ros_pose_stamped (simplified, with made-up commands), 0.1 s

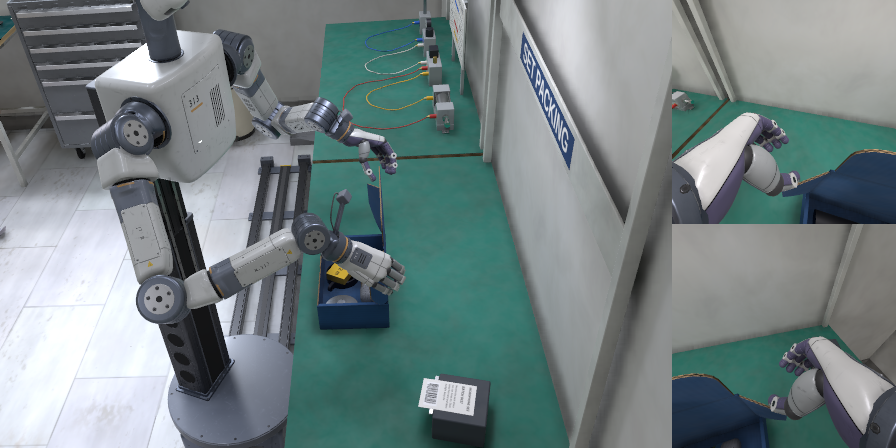R 599 -104 1050, 9 57 -82, 98 -20 -3, 45, tips 15 17 124, 21 77 126, 4 76 125, -13 77 122, -28 79 109. L 461 251 1050, 45 -35 -82, -59 -81 2, 45, tips 15 -16 124, 21 -76 126, 4 -77 126, -13 -78 121, -28 -80 109. Base. Camera 994 -1134 2064, -35 70 -62, 92 39 -7
right_pose: {position: {x: 0.5994, y: -0.1036, z: 1.0497}, orientation: {x: -0.740, y: -0.600, z: -0.227, w: 0.201}}
right_gripper: {position: 0.0450}
right_thumb: {thumb_x: 0.0151, thumb_y: 0.0166, thumb_z: 0.1242}
right_index: {index_x: 0.0208, index_y: 0.0769, index_z: 0.1255}
right_middle: {middle_x: 0.0042, middle_y: 0.0764, middle_z: 0.1254}
right_ring: {ring_x: -0.0126, ring_y: 0.0774, ring_z: 0.1216}
right_little: {little_x: -0.0276, little_y: 0.0794, little_z: 0.1091}
left_pose: {position: {x: 0.4609, y: 0.2506, z: 1.0502}, orientation: {x: 0.907, y: -0.294, z: 0.282, w: 0.104}}
left_gripper: {position: 0.0453}
left_thumb: {thumb_x: 0.0151, thumb_y: -0.0162, thumb_z: 0.1241}
left_index: {index_x: 0.0205, index_y: -0.0763, index_z: 0.1256}
left_middle: {middle_x: 0.0035, middle_y: -0.0768, middle_z: 0.1256}
left_ring: {ring_x: -0.0128, ring_y: -0.0776, ring_z: 0.1214}
left_little: {little_x: -0.0277, little_y: -0.0797, little_z: 0.1092}
base: {forward: 0.0000, left: 0.0000, turn_left: 0.000}

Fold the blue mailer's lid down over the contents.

right_pose: {position: {x: 0.6077, y: -0.1062, z: 1.0388}, orientation: {x: -0.688, y: -0.660, z: -0.218, w: 0.209}}
right_gripper: {position: 0.0446}
right_thumb: {thumb_x: 0.0151, thumb_y: 0.0163, thumb_z: 0.1243}
right_index: {index_x: 0.0206, index_y: 0.0771, index_z: 0.1255}
right_middle: {middle_x: 0.0042, middle_y: 0.0768, middle_z: 0.1255}
right_ring: {ring_x: -0.0124, ring_y: 0.0769, ring_z: 0.1217}
right_little: {little_x: -0.0276, little_y: 0.0798, little_z: 0.1089}
left_pose: {position: {x: 0.4660, y: 0.2582, z: 1.0393}, orientation: {x: 0.881, y: -0.366, z: 0.278, w: 0.114}}
left_thumb: {thumb_x: 0.0150, thumb_y: -0.0164, thumb_z: 0.1242}
left_index: {index_x: 0.0205, index_y: -0.0765, index_z: 0.1256}
left_middle: {middle_x: 0.0036, middle_y: -0.0768, middle_z: 0.1254}
left_ring: {ring_x: -0.0132, ring_y: -0.0770, ring_z: 0.1217}
left_little: {little_x: -0.0280, little_y: -0.0803, little_z: 0.1090}
base: {forward: 0.0000, left: 0.0001, turn_left: 0.000}
